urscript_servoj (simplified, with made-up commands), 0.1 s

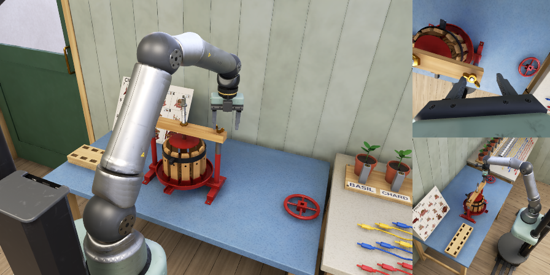R joints 9 26 1 87 0 66 -31, 580 -81 303, 0 0 -100, 39 -92 0, 70. Torso joints 504. Base. Camera -347 -399 832, 79 34 -51, 40 -92 2
servoj([0.1543, 0.4622, 0.0090, 1.5254, -0.0071, 1.1591, -0.5451])
rq_move(93)
set_torso([0.504])
set_base([0.000, 0.000, 0.0000])

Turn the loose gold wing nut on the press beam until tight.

servoj([0.1560, 0.5204, 0.0212, 1.4339, -0.0139, 1.1921, -0.5865])
set_base([0.000, 0.000, -0.0003])
